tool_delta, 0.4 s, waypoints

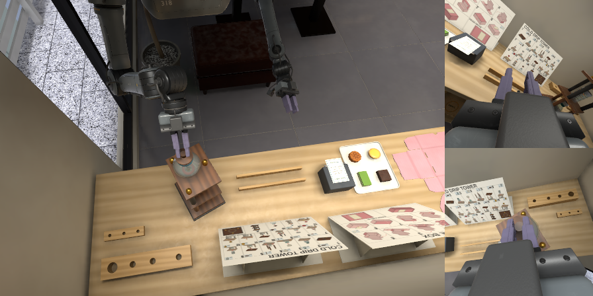R -114 680 307, 11 71 -70, -99 0 -15, 16. L 304 913 614, 16 13 -98, -87 -45 -20, 26. Base. Camera 1164, 0 90 43, 100 0 0

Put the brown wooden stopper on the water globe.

R499500501500500500512 L500500500
